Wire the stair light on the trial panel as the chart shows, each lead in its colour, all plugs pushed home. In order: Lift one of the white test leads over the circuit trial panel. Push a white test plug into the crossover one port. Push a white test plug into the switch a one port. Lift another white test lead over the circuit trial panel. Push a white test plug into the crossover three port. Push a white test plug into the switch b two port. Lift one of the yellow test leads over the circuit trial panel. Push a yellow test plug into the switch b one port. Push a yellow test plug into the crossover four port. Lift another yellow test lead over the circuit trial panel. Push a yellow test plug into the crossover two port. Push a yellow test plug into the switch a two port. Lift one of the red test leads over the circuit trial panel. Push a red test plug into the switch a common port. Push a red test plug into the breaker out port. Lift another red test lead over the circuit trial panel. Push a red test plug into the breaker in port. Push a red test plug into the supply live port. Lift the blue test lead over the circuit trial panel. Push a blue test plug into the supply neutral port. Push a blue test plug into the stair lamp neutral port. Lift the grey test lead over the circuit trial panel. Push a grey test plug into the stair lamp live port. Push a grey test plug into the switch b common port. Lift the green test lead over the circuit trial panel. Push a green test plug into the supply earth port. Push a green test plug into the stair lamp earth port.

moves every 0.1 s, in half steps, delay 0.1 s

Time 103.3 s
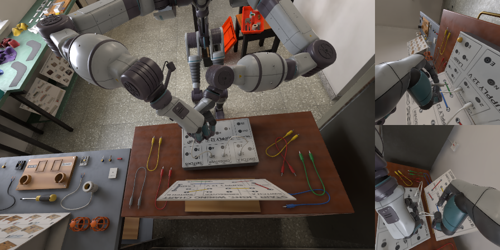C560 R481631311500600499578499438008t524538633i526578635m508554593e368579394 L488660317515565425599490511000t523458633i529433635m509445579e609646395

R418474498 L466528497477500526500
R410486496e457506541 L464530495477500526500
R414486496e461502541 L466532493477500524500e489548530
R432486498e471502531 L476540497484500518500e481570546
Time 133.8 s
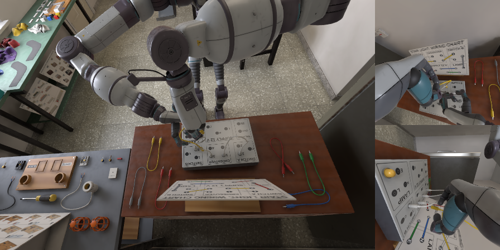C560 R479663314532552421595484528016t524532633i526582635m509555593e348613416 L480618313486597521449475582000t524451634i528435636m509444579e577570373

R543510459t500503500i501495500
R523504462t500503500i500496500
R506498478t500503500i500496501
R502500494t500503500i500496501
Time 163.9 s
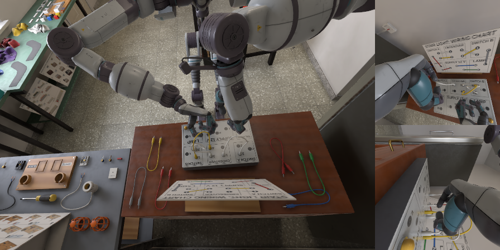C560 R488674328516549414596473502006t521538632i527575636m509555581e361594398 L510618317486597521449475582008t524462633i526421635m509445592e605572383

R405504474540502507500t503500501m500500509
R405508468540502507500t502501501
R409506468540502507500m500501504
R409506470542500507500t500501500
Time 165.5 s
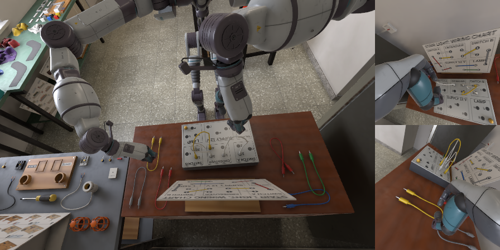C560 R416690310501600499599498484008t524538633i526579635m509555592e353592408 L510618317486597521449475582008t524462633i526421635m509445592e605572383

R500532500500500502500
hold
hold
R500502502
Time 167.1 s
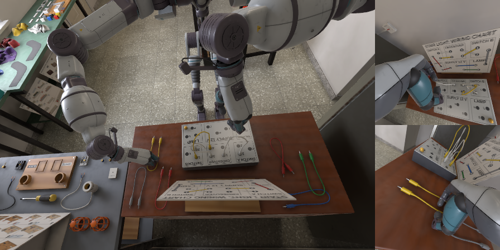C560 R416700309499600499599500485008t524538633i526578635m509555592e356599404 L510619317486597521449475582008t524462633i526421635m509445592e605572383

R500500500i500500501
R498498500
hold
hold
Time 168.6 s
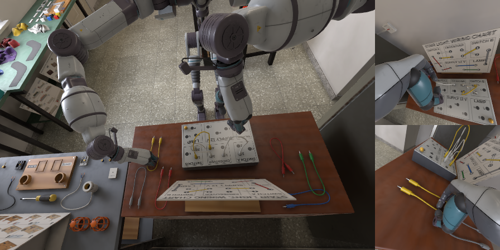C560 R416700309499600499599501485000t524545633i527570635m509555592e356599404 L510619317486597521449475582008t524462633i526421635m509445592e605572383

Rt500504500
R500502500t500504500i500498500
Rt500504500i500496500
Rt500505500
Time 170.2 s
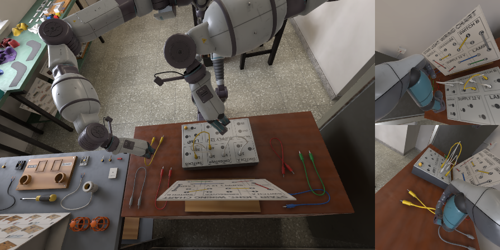C560 R418682314499600499599501485000t524549634i528565636m509554581e351591410 L503627322530595514460499592028t524475633i525408635m509445592e585558379

R519406540e477460538 L478526520497520466500e424452502
R521408548m500501499e475462541 L486524522497520468500e438470501
R527410553e475466543 L491524524497522470500e450484499
R531412555502502500500e475470543 L499522524499524470500
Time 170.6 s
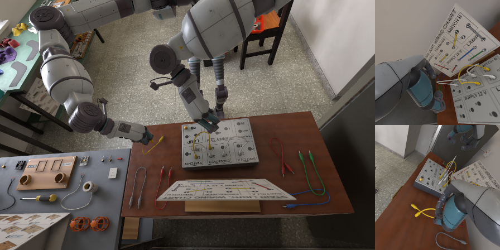C560 R422663324499600499599500485000t524549634i528565636m509555579e346583418 L500632326553585505474510596028t524475633i525408635m509445592e569549379

R535414557502506500500e481472542 L503520524501526472500
R539418557502510498500e481472542 L509522526501528472500
R543420557502512498500e483474540 L517522528503530474500
R547418551500516500500e487470536 L521514528505532476500e514494504
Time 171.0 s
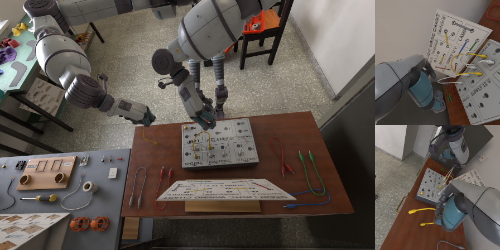C560 R430646335500600499598500480000t524549634i528565636m509556579e341577427 L502636330569572494496513599028t524475633i525408635m509445592e563546379

R551428551502520500500e491472530 L529516529506532478500e528504503
R557430547502524498500e493478524 L533514529506532480500e534496507
R561432541500528498500e496486516 L537510529508532482500e534480515
R561440535500530500500e502484506 L539512529510532482500e538476517
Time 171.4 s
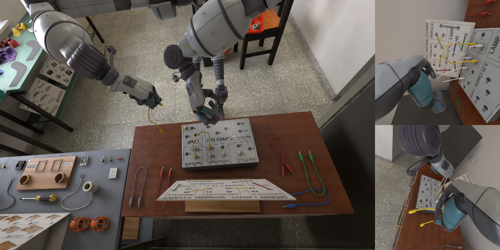C560 R441630346500600499594500465000t524549634i528565636m509556579e339571434 L508638336576561479521508598028t524475633i525408635m509445592e567545380

R563446529500534500500e506484494 L541510529510532482500e546476521
R566450519500536498500e514478484 L545510529510532484500e553478523
R568458514500536498500i503484490 L547510529512534486500e561478527
R570464506500536498500e529462467 L547506525512534486500e579492526
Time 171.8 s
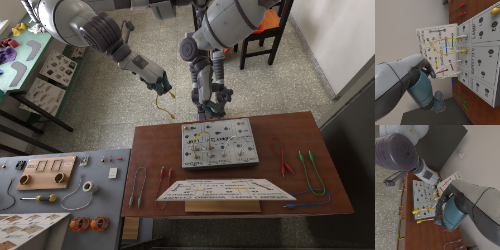C560 R454619351500600499582500443000t524549634i528565636m509556579e340567433 L516640341577553465543497590028t524475633i525408635m509445592e576540384

R572474502500538500500e535470455 L547508525512534486500e604524520
R570482494500538500500 L545510523512534488500e622550521
R570486488498538500500 L544508519510536490500e619546531
R570490484498538500500 L540506517508536492500e619548539
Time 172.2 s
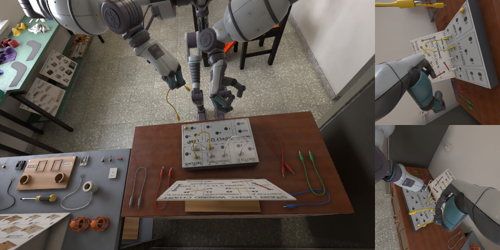C560 R468614351500600500564500423000t524549634i529565636m509556579e348559424 L525642346571550450564485575028t524475633i525408635m509445592e595543389

R570494482498538500500 L538508517508536492500e621552547
R571498474500538500500 L534510513508538494500e617558555
R571500466500538500500 L530508507506538494500e613556561
R571504460498538500500 L528510503506538496500e605548568
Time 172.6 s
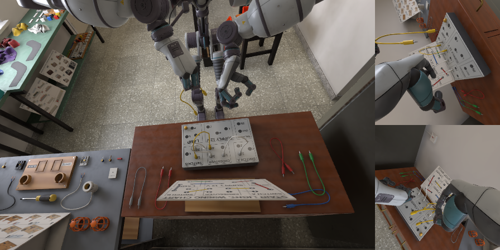C560 R483613346500600500541500409000t524549634i529565636m509556579e362548413 L532643348558549435580477555028t524475633i525408635m509445592e619553399

R569510454498538500500 L524512501506538500500e598554574
R567510449498538500500 L518508496504540502500e596554580
R567514449500536500500 L514508492504540504500e580546578
R561516449500532500500 L510512488504540506500e570552574
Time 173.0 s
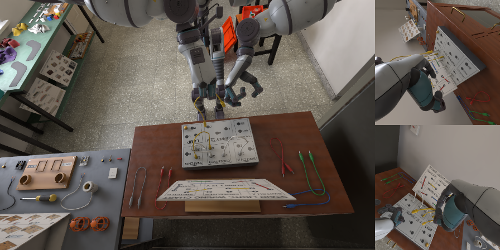C560 R497614337501600500515500401000t524549634i529565636m509556579e381539400 L535645348539551423592474530028t524475633i525408635m509445592e639564413

R553516451498528500500 L506512482504540508500e559546567
R545514455498526500500 L502512480502540508500e539514555
R539514461498522502500 L498510478502538510500
R531512467498518500500 L494512478504538510500
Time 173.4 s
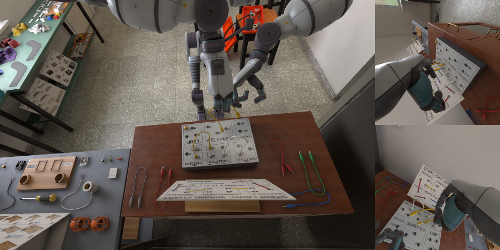C560 R508617327501600500495500400000t524549634i529565636m509556579e400537390 L535648345515553417597478503028t524475633i525408635m509445592e651571426

R523508472498514500500 L495510474504538512500
R516510480500508500500 L495512472504540512500
R510510488500506500500 L495512472504538512500
R504506494 L495508472502532510500
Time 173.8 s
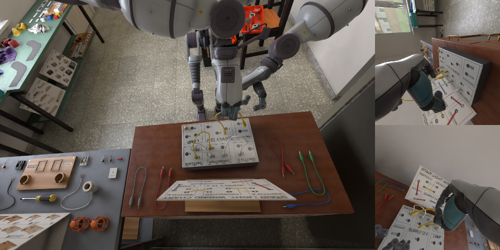C560 R513619322500600500486500401000t524549634i529565636m509556579e409538386 L533650340487555417596486476028t524475633i525408635m509445592e651566430

R500502498498500500500 L495506476502528508500e467456473
L493510474502530508500e477492469
L489522468504536508500e483524460
L485530460504530508500e483540454
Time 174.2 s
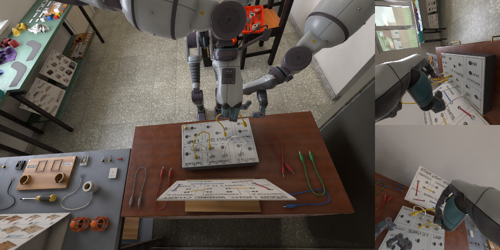C560 R513620321500600499486499401000t524549634i529565636m509556579e410538385 L530651335466554423589492455028t524475633i525408635m509445592e645557425

L479530458502516504500e483544456
L481522468e489534470
L488508486e496516488
Le500504498
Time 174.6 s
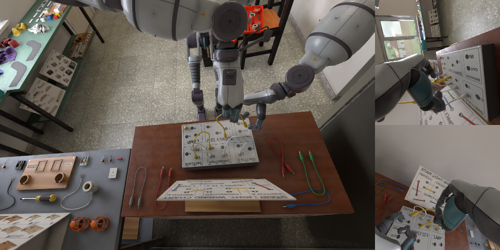C560 R513620321500600499486499401000t524549634i529565636m509556579e410538385 L526657328456554428584495445028t524475633i525408635m509445592e642565416

hold
hold
hold
hold
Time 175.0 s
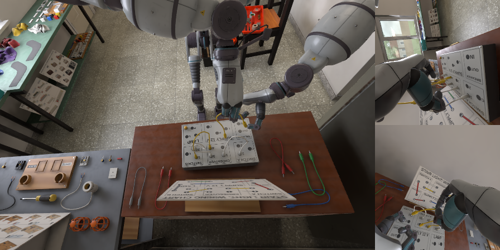C560 R513620322500600499486499401000t524549634i529565636m509556579e410538385 L526656328456554428584495446028t524475633i525408635m509445592e642565416

hold
L500498500
hold
hold
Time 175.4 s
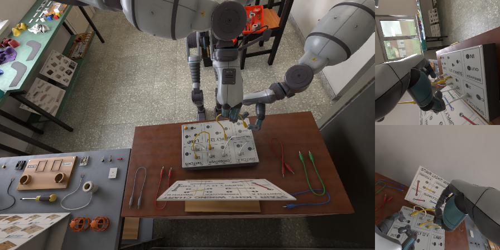C560 R513620321500600499486499401000t524549634i529565636m509556579e410538385 L526656328456554428584495446028t524475633i525408635m509445592e642565416

hold
hold
hold
hold
hold
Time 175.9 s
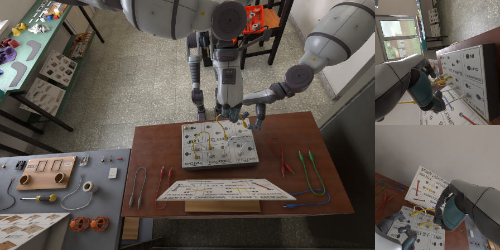C560 R513620321500600499486499401000t524549634i529565636m509556579e410538385 L526656328456554428584495446028t524475633i525408635m509445592e642565416

hold
hold
hold
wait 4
L486508496500506500500t500497500i500504500
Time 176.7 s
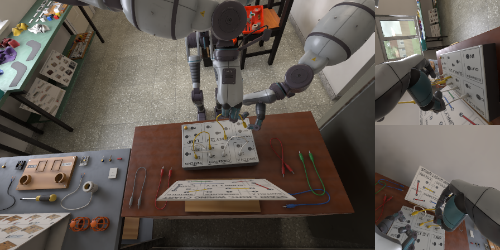C560 R513620321500600499486499401000t524549634i529565636m509556579e410538385 L526656328456554428584495446028t524475633i525408635m509445592e642565416

L470516491500512500500t500495500i501505500
L452524485502516498500i501505500e467522453
L444530481502518498500t500496500i501505500e457524445
L441528473502518498500i500505500e451524441
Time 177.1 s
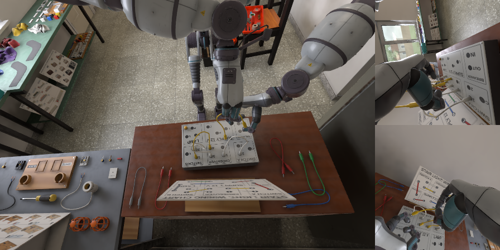C560 R513620322500600499486499401000t524549634i529565636m509556579e410538385 L521659327452554431580495440022t524471633i525413635m509445592e638568410

L445524471502514498500t500498500i500505500e449520445
Rt503518489 L457508471500508500500t500498500i501505500e457506459
L472510481t500497500i501505500e471506473
L488498486498500500500t500496500i501505500e486504488
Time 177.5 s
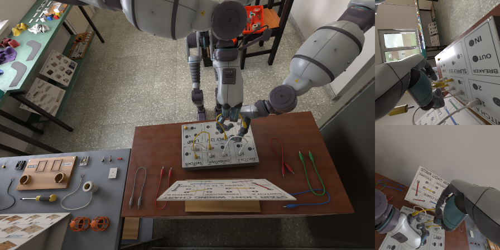C560 R513620321500600499486499401000t524549634i529565636m509556579e410538385 L509664321446556437573495432015t524468633i526419635m509445592e628571399

Lt500496500i500505500
L502500500t500496500i500505500
Lt500497500i501505500
Lt500497500i501505500
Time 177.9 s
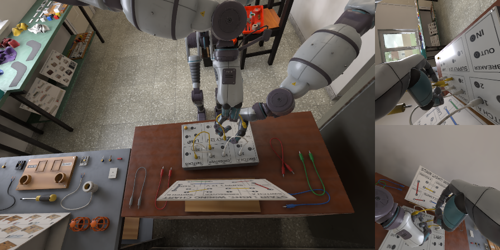C560 R513620321500600499486499401000t524549634i529565636m509556579e410538385 L508664319445555437573494432008t524464633i527426635m509445592e626571397

Lt500496500i501505500
Lt500496500i500505500
Lt500500499i499500500
L500500500t501493497i501506497m500501499
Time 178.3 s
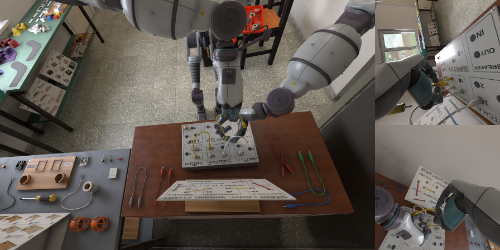C560 R513620321500600499486499401000t524549634i529565636m509556579e410538385 L508664319446555437573494432002t524460634i528431636m509445592e626571397

Lt501486494i502512493m500501496
Lt502482492i503516490
Li503515491m500500496
Lm500500496
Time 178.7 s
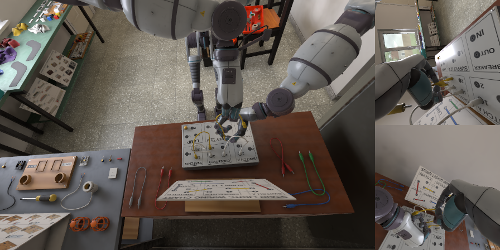C560 R513620321500600499486499401000t524549634i529565636m509556579e410538385 L508664319446555437573494432000t524458632i528432635m509446589e626571397

Lm500500496
Li502516491m500500496
hold
Lm500500496
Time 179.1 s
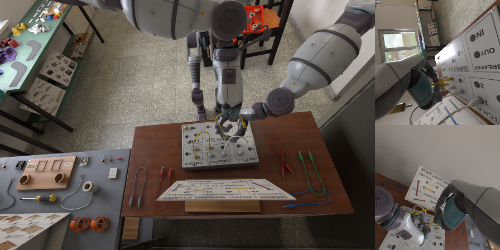C560 R513620321500600499486499401000t524549634i529565636m509556579e410538385 L508664319446555437573494432000t523457632i528432635m509446584e626571397

hold
hold
L500500498m500499498
hold
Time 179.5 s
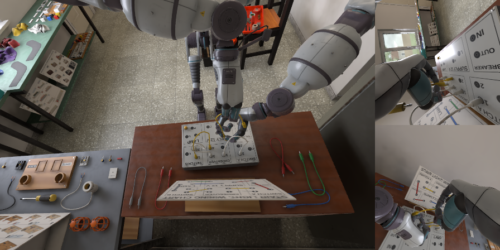C560 R513620321500600499486499401000t524549634i529565636m509556579e410538385 L508664319446555437573494432000t523457632i528432635m509446580e626571397

hold
hold
R498508498 L498504498502496506500
R496520496 L496508496506492512500
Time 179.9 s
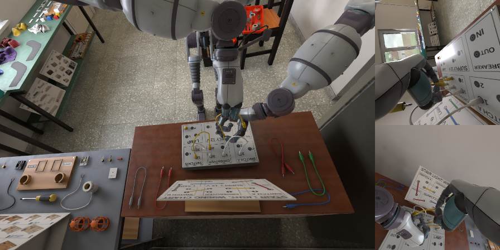C560 R513620321500600499486499401000t524549634i529565636m509556579e410538385 L508664319445555437573494432000t523457632i528432635m509445579e626572397

R494532492 L496514494510488518500
R492538490 L494516492512486522500
R492540490 L494518492511484524500
R492540492e498516492 L494518492512484522500
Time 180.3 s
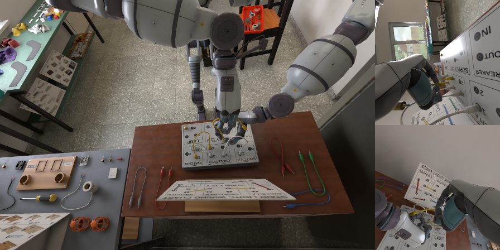C560 R512627320500600499486499401000t524549634i529565636m509556579e410542383 L506667317444553436579509439000t523457632i528432635m509445579e630582398

R492540492e502514492 L496524494510486518500
R492538494 L498532496506490514500
R492532494 L498532498
R494522494 L498524498500498504500
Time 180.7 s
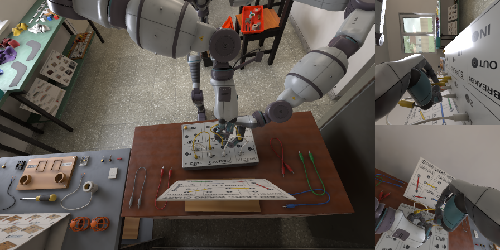C560 R510635318500600499486499401000t524549634i529565636m509556579e410545382 L506672316444550434582522447000t523457632i528432635m509445579e633595400

L498512500
hold
hold
L500500502
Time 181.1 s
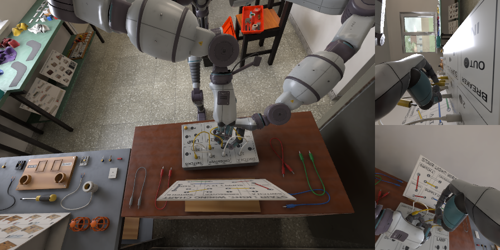C560 R510637318500600499486499401000t524549634i529565636m509556579e409547381 L505674316444550434582523447000t523457632i528432635m509445579e633599400

hold
R500502498
L502502500
L502504500
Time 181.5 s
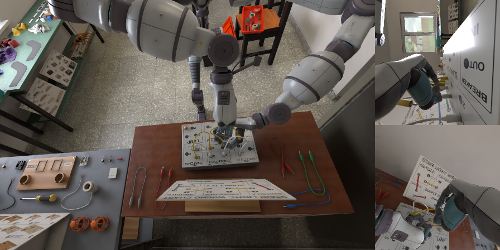C560 R510637317500600499486499401000t524549634i529565636m509556579e409547381 L505674316444550434582523447000t523457632i528432635m509445579e633600400

L502508500
L500508500
L500510500
L500508500
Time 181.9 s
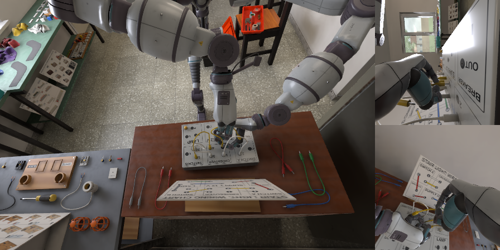C560 R510637318500600499486499401000t524549634i529565636m509556579e409547381 L506676316444550434582523447000t523457632i528432635m509445579e633601400

L500506500
hold
L500502500
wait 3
L500508500
